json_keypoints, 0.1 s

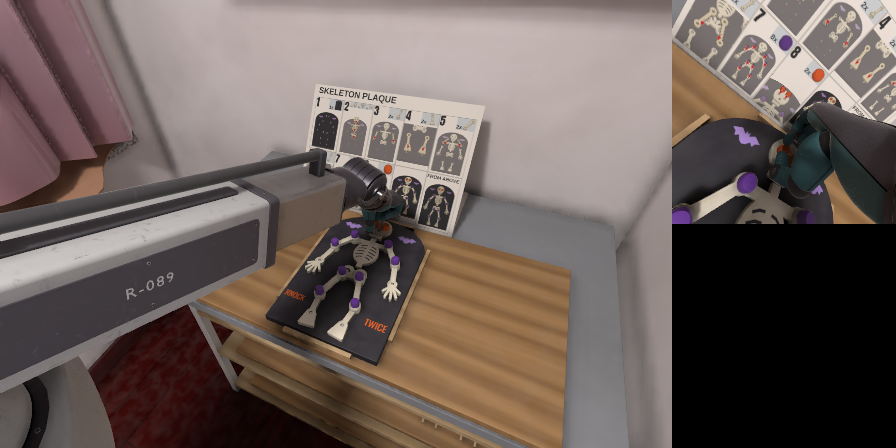R 721 121 801, 0 -1 -100, 94 34 0, 0, tips 18 34 104, 19 60 104, 7 33 77, -8 29 69, -17 31 62. Base. Camera 228 -307 1382, 49 57 -66, 72 -69 -6
{"arm": {"points": [721.8, 121.5, 920.8, 712.1, 117.3, 800.8, 730.9, 124.2, 800.8], "thumb": [17.9, 34.0, 104.1], "index": [18.8, 59.7, 104.0], "middle": [6.7, 33.4, 76.9], "ring": [-7.8, 29.3, 69.4], "little": [-17.4, 31.0, 62.2]}, "base": [0.0, 0.0, 0.000]}

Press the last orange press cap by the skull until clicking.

{"arm": {"points": [722.1, 121.0, 928.8, 712.5, 116.9, 808.8, 731.3, 123.8, 808.7], "thumb": [18.0, 33.0, 104.1], "index": [19.8, 59.7, 104.0], "middle": [6.7, 32.4, 76.9], "ring": [-8.1, 29.0, 69.0], "little": [-17.4, 30.0, 62.2]}, "base": [0.2, -0.1, 0.000]}
